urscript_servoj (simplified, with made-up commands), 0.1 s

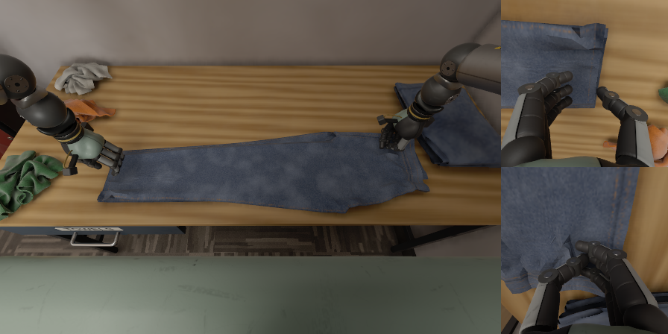R joints 94 55 -120 75 -65 9 112, 555 -466 813, -1 0 -100, 100 -1 -1, 0, tips 0 -2 142, 23 -4 143, 0 9 149, -23 -4 143. L joints 105 71 -121 106 -72 0 34, 452 430 854, 0 0 -100, 0 100 0, 37, tips 0 28 145, 23 -26 146, 0 -27 146, -23 -27 146. Torso joints 720. Base. Head 0 60. Camera 121 0 1429, 49 0 -87, 0 -100 0
right: servoj([1.6471, 0.9519, -2.0900, 1.3075, -1.1417, 0.1585, 1.9620])
right: rq_move(255)
right: set_thumb([0.000, -0.002, 0.142])
right: set_index([0.023, -0.004, 0.143])
right: set_middle([0.000, 0.009, 0.149])
right: set_ring([-0.023, -0.004, 0.143])
left: servoj([1.8240, 1.2306, -2.1175, 1.8492, -1.2493, -0.0045, 0.5927])
left: rq_move(180)
left: set_thumb([0.000, 0.028, 0.145])
left: set_index([0.023, -0.026, 0.146])
left: set_middle([0.000, -0.027, 0.146])
left: set_ring([-0.023, -0.027, 0.146])
set_torso([0.720])
set_base([0.000, 0.000, 0.0000])
set_head([0.0012, 1.0519])

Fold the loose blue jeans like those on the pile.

right: servoj([1.6538, 0.9681, -2.0849, 1.3415, -1.1485, 0.1445, 1.9758])
right: rq_move(234)
right: set_thumb([0.000, -0.022, 0.145])
right: set_index([0.023, 0.016, 0.147])
right: set_middle([0.000, 0.020, 0.148])
right: set_ring([-0.023, 0.017, 0.147])
left: rq_move(179)
left: set_thumb([0.000, 0.028, 0.144])
left: set_index([0.023, -0.027, 0.147])
